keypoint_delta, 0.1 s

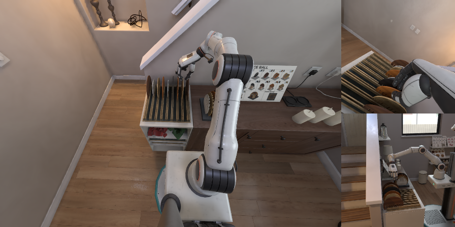R 101 576 692, -4 100 -1, -100 -4 3, 13, tips 22 49 176, 34 83 178, 9 83 177, -14 57 94, -31 55 84. Base. Camera 811, 0 84 54, 100 0 0

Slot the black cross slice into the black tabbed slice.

R461507528504500504495499505t500499500i500500500m500500500r500500500l501500499 B500500500
